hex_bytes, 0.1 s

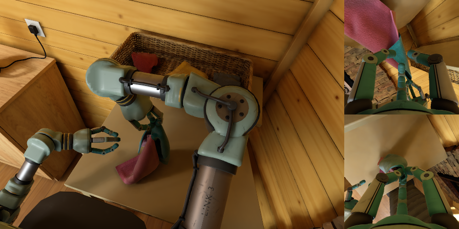R -23 527 381, 43 89 15, 32 0 -95, 3, tips 0 -1 146, 11 10 148, -9 8 147. L -172 700 407, 92 30 25, -27 0 96, 30, tips 0 23 146, 20 -11 147, -20 -11 147. Base. Camera 874, 6 79 61, 100 -7 0

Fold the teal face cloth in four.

7FB7FD8007D07FC82BA528008008008008008008008008007F57F18067E98087FBCA4800800800800800800800800800800800800
